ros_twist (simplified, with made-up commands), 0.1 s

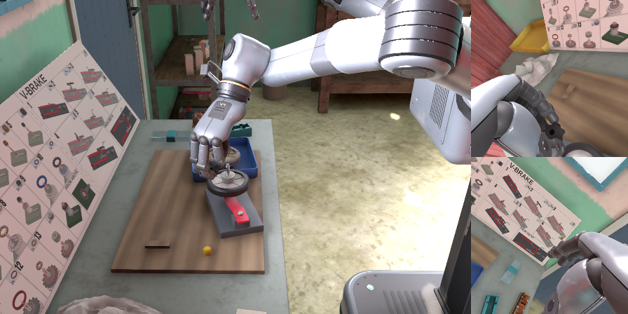R 575 -193 331, 0 0 -100, 100 0 0, 96, tips 17 -13 122, 29 106 123, 6 107 125, -18 107 121. L 602 190 125, 1 -1 -100, -47 -88 0, 20, tips 16 -26 124, 25 -63 125, 6 -62 124, -13 -41 58. Camera 522 952 581, 4 -87 -49, -100 -3 -1

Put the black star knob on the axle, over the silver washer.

right_twist: {linear: {x: 0.000, y: 0.000, z: 0.000}, angular: {x: 0.00, y: 0.00, z: 0.00}}
right_gripper: {position: 0.096}
right_thumb: {thumb_x: 0.000, thumb_y: 0.000, thumb_z: 0.000}
right_index: {index_x: 0.000, index_y: 0.000, index_z: 0.000}
right_middle: {middle_x: 0.000, middle_y: 0.000, middle_z: 0.000}
right_ring: {ring_x: 0.000, ring_y: 0.000, ring_z: 0.000}
left_twist: {linear: {x: -0.065, y: -0.083, z: 0.057}, angular: {x: -0.03, y: 0.02, z: 1.82}}
left_gripper: {position: 0.005}
left_thumb: {thumb_x: 0.000, thumb_y: 0.000, thumb_z: 0.000}
left_index: {index_x: 0.000, index_y: 0.000, index_z: 0.000}
left_middle: {middle_x: 0.000, middle_y: 0.000, middle_z: 0.000}
left_ring: {ring_x: 0.000, ring_y: 0.000, ring_z: 0.000}
